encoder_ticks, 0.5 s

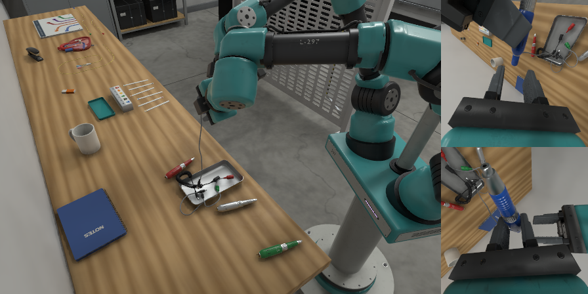R joints -21 26 87 21 46 -2, 643 -39 335, 27 66 -70, -24 75 62, 23. L joints -21 33 72 21 56 30, 690 22 358, 21 -68 -70, -26 66 -71, 36. Camera 759 630 783, -12 -73 -67, -98 18 -1
1809,2342,3037,2290,2569,2025,23,1810,2421,2868,2284,2688,2391,36

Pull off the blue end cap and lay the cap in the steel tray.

1809,2342,3036,2290,2570,2025,0,1810,2421,2868,2284,2688,2391,36
